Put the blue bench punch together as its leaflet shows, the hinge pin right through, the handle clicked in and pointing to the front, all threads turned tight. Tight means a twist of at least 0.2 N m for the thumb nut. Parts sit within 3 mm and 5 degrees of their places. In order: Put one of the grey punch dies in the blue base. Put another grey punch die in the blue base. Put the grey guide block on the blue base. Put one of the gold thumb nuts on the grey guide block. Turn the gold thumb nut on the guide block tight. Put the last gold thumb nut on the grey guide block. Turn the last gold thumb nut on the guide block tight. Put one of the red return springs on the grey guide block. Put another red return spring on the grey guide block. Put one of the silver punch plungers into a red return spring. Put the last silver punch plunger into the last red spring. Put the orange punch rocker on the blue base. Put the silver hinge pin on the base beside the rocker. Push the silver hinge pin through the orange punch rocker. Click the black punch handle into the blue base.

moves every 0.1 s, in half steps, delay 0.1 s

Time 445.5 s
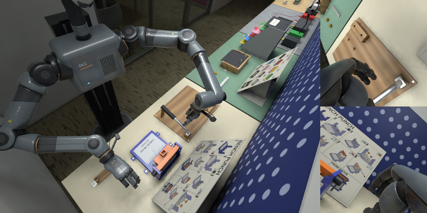C554 R478683292538586466565449444034t517521624i526572625m506572624r487540567e354652324 L545688369449583478452451427066t517494624i527412625m506412625r487460567e539613445

L491516496t500499500i500501500m500501500
L481532492t500493500i499506500m500507500
L480540494t500488500i499512500m500512500
L486538496t500488500i499512500m500512500
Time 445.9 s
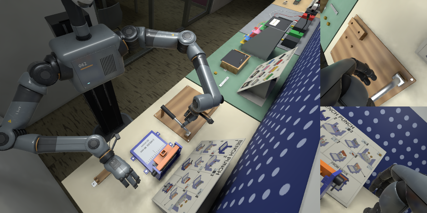C554 R479683292538586466565449444034t517521624i526572625m506572624r487540567e354652324 L543692368449583478452451427058t517491624i527416625m506416625r487460567e539614444

L492534497t500489500i499511500m500510500
L498528499t500498500i499505500
L500516500t500498500i500503500
L500506500t500501500
